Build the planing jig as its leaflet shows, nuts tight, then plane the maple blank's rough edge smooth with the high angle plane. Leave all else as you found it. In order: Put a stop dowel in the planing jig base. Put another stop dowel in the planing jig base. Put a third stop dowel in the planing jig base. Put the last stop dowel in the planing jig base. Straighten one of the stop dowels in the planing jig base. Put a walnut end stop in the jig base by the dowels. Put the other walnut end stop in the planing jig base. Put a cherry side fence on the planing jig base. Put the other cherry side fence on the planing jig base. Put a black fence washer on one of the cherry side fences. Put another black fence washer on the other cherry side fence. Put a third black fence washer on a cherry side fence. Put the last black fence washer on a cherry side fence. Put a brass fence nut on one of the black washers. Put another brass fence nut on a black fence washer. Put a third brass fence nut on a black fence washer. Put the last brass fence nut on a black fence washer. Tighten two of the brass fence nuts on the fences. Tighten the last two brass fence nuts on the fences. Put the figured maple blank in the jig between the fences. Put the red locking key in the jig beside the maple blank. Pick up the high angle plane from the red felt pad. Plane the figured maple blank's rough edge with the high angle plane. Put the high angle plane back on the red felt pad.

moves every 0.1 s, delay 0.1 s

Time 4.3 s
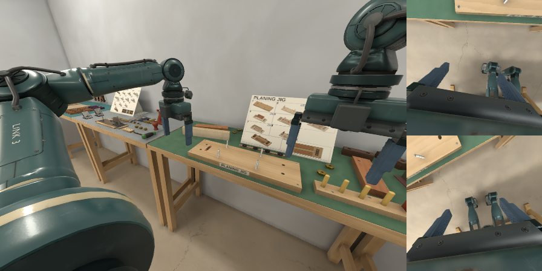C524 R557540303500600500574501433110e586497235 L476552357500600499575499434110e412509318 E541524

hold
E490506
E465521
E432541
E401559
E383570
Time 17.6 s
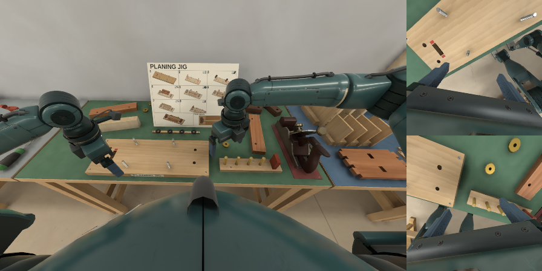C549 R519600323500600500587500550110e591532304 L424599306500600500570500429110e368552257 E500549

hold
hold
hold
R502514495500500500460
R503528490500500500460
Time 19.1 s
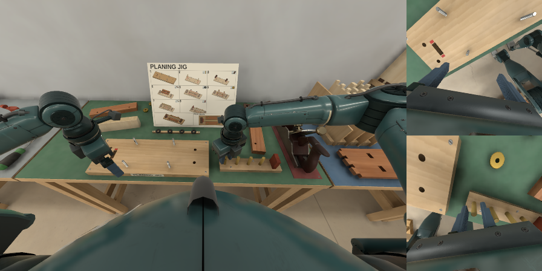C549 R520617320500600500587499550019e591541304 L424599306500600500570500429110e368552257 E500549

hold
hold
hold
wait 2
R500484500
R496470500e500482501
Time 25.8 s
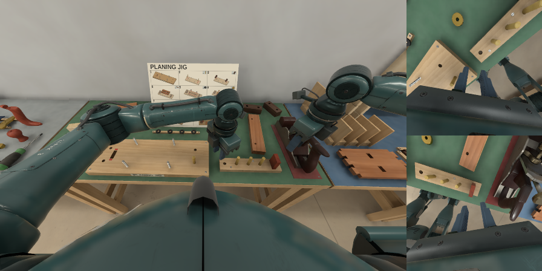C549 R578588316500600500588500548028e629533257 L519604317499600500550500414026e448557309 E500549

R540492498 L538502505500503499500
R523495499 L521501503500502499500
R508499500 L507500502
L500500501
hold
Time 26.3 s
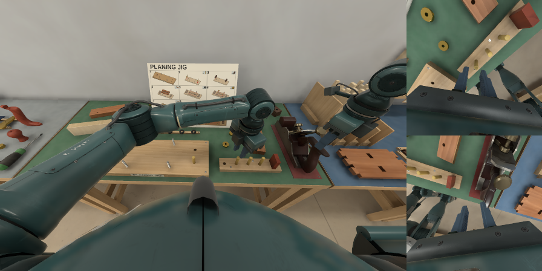C549 R593585315500600500588500548028e631534250 L532605319500600500547500412026e458556308 E500549

L500502500
L502512498
L504523497
L503526498
L501523500e500507498
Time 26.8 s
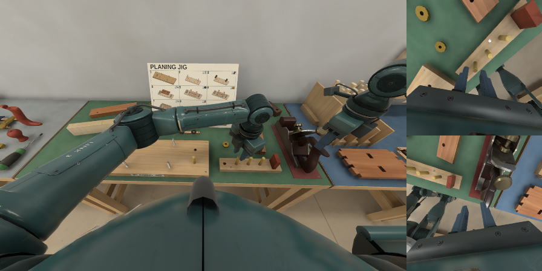C549 R593586315500600500588500548028e631534250 L533611318500600500547500412026e459560307 E500549

L500517500
L500510500
L500504500
hold
hold
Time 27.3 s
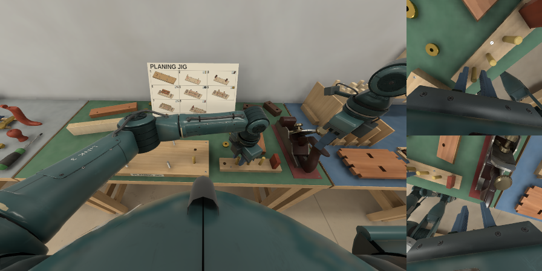C549 R593585315500600500588500548028e631534250 L533617318500600500547500412026e459561306 E500549

L500500500499500499474
hold
L500500500500500500500
hold
hold
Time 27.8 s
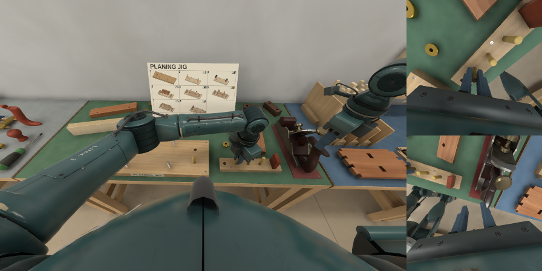C549 R593585315500600500588500548028e631534250 L533617318501600500547499412011e459561306 E500549

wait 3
R484506502500500500497 L500484500
R468512503 L497468500
R457516504e491495530 L481467501
R453518504e489494534 L464474500
R451519504 L453480501
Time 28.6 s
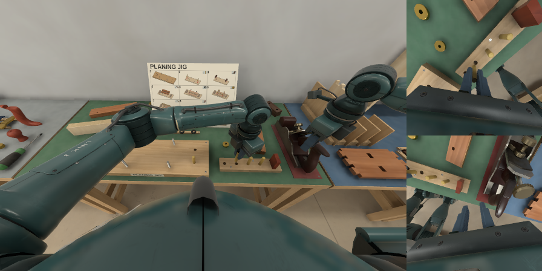C549 R578591316500600500588500548025e627532262 L528606318501600500547500412011e450556309 E500549

R450519504 L448484501
R451519504500501500500 L447487501
R452519504 L446489501
R456517504 L445492501e448495492
R463514504 L444494501e447494488
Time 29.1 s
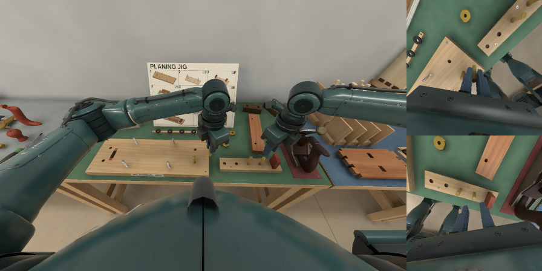C549 R552601319501600500588499547025e615534284 L500598319501600500547500412011e422554308 E500549

R479508502 L445496501499499500500
R493502500 L445498501
L445500501
R501500500 L444500501
L445501501
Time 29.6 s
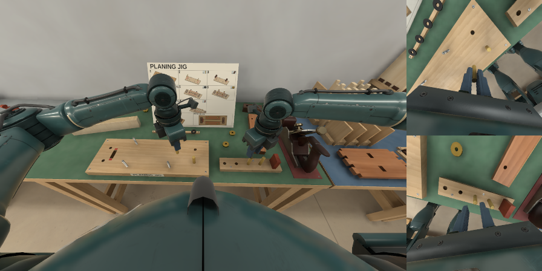C549 R544604319500600500588500547025e611535288 L469596320502600500547499412011e395553296 E500549

L444500502
R500500500 L445501501
L445502501
L445505501
L445508501
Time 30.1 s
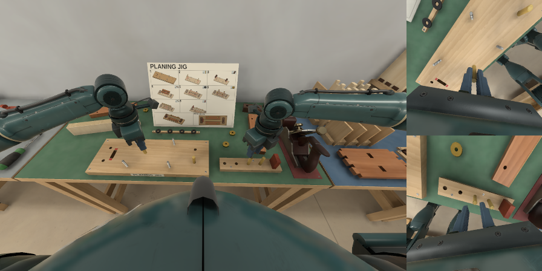C549 R544604319500600500588500547025e611535288 L439597321501600500547500412011e376549276 E500549

L446511501e479489464
L447514501499500500500
L448517502
L448520501
L453518501
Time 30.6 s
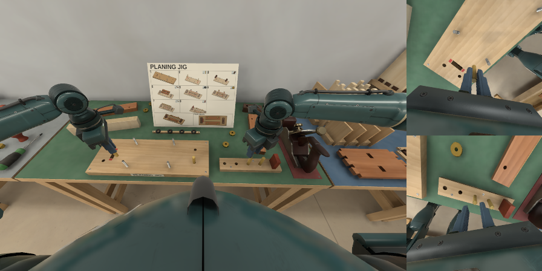C549 R544604319500600500588500547025e611535288 L410605322502600499547499412011e367545258 E500549

L461515501
L478509501
L493503500
hold
hold
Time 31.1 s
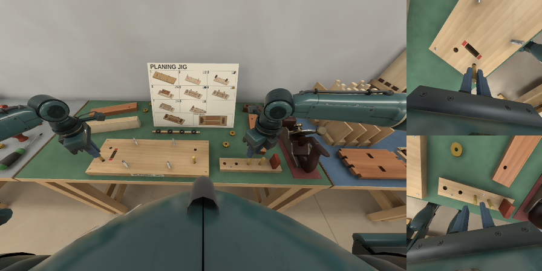C549 R544604319500600500588500547025e611535288 L396610322501600500547499412011e366544254 E500549

hold
L501502500
L501504500
L500507500
L500509500
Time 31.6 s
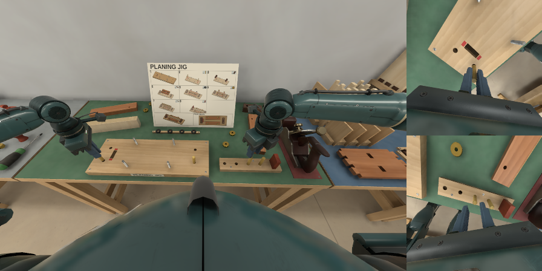C549 R544604319500600500588500547025e611535288 L397612322501600500547499412011e366545255 E500549

L500510499
L500510499
L500514499
L500517499499500500500
L499517499
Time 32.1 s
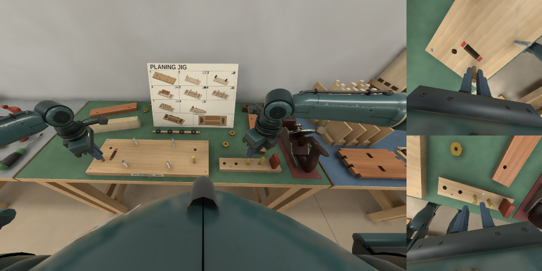C549 R544605320500600501588500547025e611535289 L396614323501600500548500412011e366546255 E500549

L499521499
L498523498
L497522497
hold
hold
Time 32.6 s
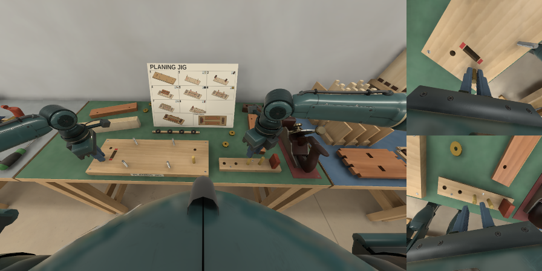C549 R544605320500600501588500547025e611535289 L396618323501600501547500412011e366546256 E500549

hold
L497516497
L496518497
L496519497
L496519496
hold
